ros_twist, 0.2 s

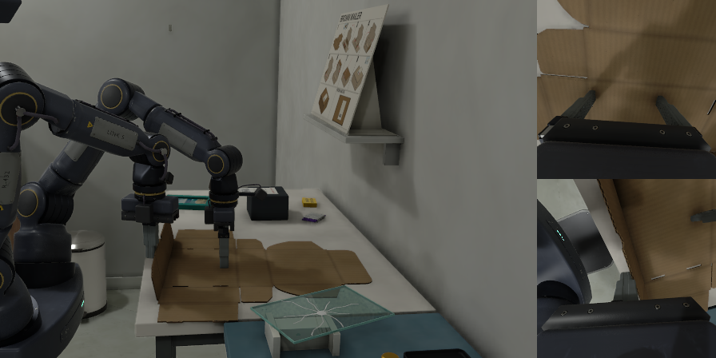R 359 -69 62, 1 0 -100, 97 -24 1, 0. L 515 46 15, 1 0 -100, 0 -100 0, 110. Base. Camera 505 -1268 496, 8 97 -22, 100 -8 3

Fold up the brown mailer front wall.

right_twist: {linear: {x: -0.068, y: -0.106, z: -0.007}, angular: {x: 0.00, y: -0.01, z: -0.62}}
right_gripper: {position: 0.000}
left_twist: {linear: {x: 0.000, y: 0.000, z: 0.000}, angular: {x: 0.00, y: 0.00, z: 0.00}}
left_gripper: {position: 0.110}
cmd_vel: {linear: {x: 0.000, y: 0.000}, angular: {z: 0.00}}
